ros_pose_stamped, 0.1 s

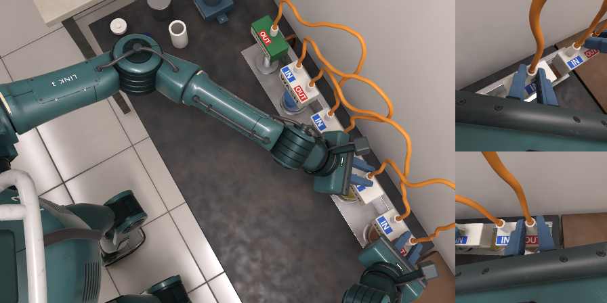R 636 -280 190, 76 14 -63, 18 -98 -1, 19. L 636 -131 191, 60 -48 -64, -65 -76 -3, 17. Base. Camera 320 -148 1140, 11 20 -97, 87 -50 0
right_pose: {position: {x: 0.6356, y: -0.2803, z: 0.1896}, orientation: {x: -0.899, y: -0.079, z: -0.429, w: 0.041}}
right_gripper: {position: 0.0186}
left_pose: {position: {x: 0.6356, y: -0.1315, z: 0.1905}, orientation: {x: 0.847, y: -0.321, z: 0.403, w: 0.134}}
left_gripper: {position: 0.0168}
base: {forward: 0.0000, left: 0.0000, turn_left: 0.000}

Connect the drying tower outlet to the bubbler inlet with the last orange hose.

right_pose: {position: {x: 0.6343, y: -0.2807, z: 0.1855}, orientation: {x: -0.899, y: -0.079, z: -0.430, w: 0.041}}
right_gripper: {position: 0.0292}
left_pose: {position: {x: 0.6346, y: -0.1309, z: 0.1884}, orientation: {x: 0.844, y: -0.322, z: 0.407, w: 0.134}}
left_gripper: {position: 0.0293}
